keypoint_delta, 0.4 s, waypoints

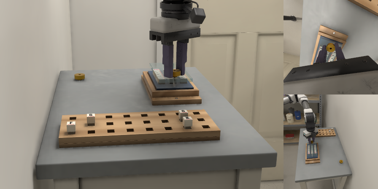R 73 242 951, 0 100 1, -77 0 -64, 27. Base. Camera 1168, 0 30 95, 100 0 0

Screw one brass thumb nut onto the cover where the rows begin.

R502500501482500464514500533 B500500500
